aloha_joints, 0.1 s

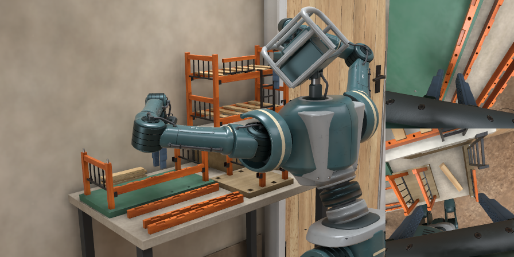R joints 142 48 -97 103 -46 112 -118, 328 -209 1121, -1 0 -100, 0 -100 0, 110. L joints 113 67 -103 110 -79 95 -43, 414 323 906, 0 0 -100, -100 -9 0, 26. Torso joints 256. Base. Camera -951 1209 1406, 78 -59 -23, -61 -79 -4
[1.974, 1.176, -1.789, 1.914, -1.377, 1.665, -0.750, 0.24, 2.483, 0.831, -1.694, 1.805, -0.810, 1.947, -2.054, 1.00, 0.256, 0.000, 0.000, 0.000]

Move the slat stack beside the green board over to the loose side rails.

[1.978, 1.162, -1.783, 1.893, -1.370, 1.674, -0.606, 0.24, 2.483, 0.831, -1.694, 1.805, -0.811, 1.947, -2.054, 1.00, 0.256, 0.000, 0.000, 0.000]
